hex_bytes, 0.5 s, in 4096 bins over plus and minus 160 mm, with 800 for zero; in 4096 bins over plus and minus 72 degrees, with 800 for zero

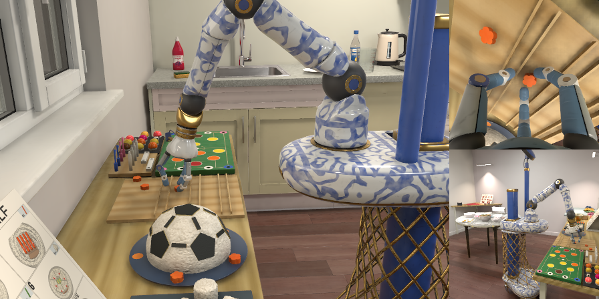R -157 502 1222, -24 97 -3, 97 24 9, 38, tips 0 -26 147, 24 14 147, -23 14 147. Base. Camera 536, -1 31 95, 100 2 0

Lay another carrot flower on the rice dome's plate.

8017FD812800800800E0780082E7EE7CD7E27E28307E37E2800800800
